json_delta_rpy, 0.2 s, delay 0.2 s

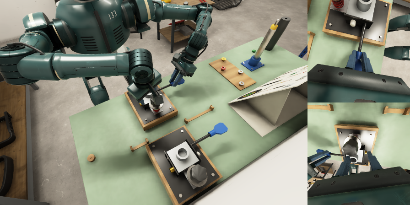R 428 48 141, -22 12 -97, 25 -95 -17, 51. L 357 215 68, 0 -49 -87, -100 1 0, 17. Base. Camera 782 -89 606, -55 25 -80, 47 88 -5

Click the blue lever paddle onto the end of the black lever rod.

{"right": {"position": {"x": 16.7, "y": -6.4, "z": -0.2}, "grip": 0.47}, "left": {"position": {"x": 0.5, "y": 5.2, "z": -0.1}, "grip": 0.08}}
